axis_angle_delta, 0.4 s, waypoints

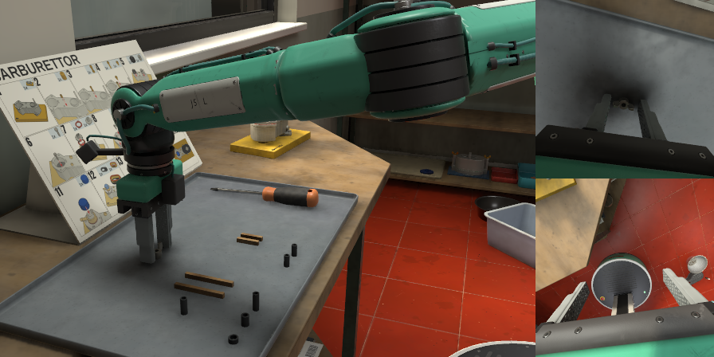R 487 -116 259, 0 0 -100, 0 -100 0, 110. L 517 671 21, 0 0 -100, 32 -95 0, 41. Base. Camera -62 1171 404, 56 -75 -34, -80 -60 1

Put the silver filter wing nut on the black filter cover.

right position: 0.0 0.0 0.0
left position: -0.1 0.0 0.0; rotation: 0.05 -0.88 0.48 0.5; gripper: 0.1
base: 0.0 0.0 0.0
